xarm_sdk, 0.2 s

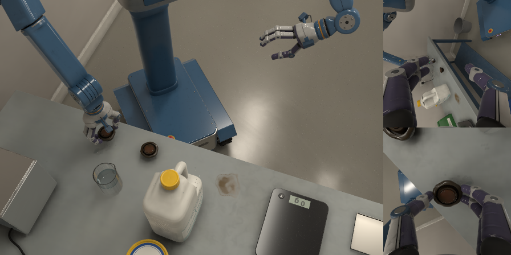R 466 -351 939, 0 1 -100, 26 -97 -1, 50, tips 0 -34 145, 12 33 147, -12 33 147. L 490 222 1073, -37 -79 -49, 20 45 -87, 70, tips 0 44 146, 12 -43 147, -12 -43 147. Camera 1166 -308 2036, -47 17 -87, 41 91 -5
right.set_servo_cartesian([465.9, -351.4, 939.3, -179.6, -0.2, 15.2])
right.set_gripper_position(335)
right.move_thumb(0.0, -34.2, 145.3)
right.move_index(11.5, 32.8, 146.8)
right.move_middle(-11.5, 32.5, 146.8)
left.set_servo_cartesian([489.9, 222.0, 1073.3, -119.6, -0.4, 154.8])
left.set_gripper_position(470)
left.move_thumb(0.0, 44.1, 145.6)
left.move_index(11.5, -42.7, 146.9)
left.move_middle(-11.5, -42.8, 146.8)

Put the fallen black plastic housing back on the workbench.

right.set_servo_cartesian([466.7, -352.0, 927.1, -180.0, 0.0, 16.8])
right.set_gripper_position(234)
right.move_thumb(0.0, -22.5, 142.6)
right.move_index(11.5, 23.0, 145.0)
right.move_middle(-11.5, 22.8, 144.9)
left.set_servo_cartesian([490.1, 221.8, 1073.2, -119.6, -0.4, 154.8])
left.set_gripper_position(475)
left.move_thumb(0.0, 44.3, 145.6)
left.move_index(11.5, -43.6, 146.9)
left.move_middle(-11.5, -42.7, 146.9)
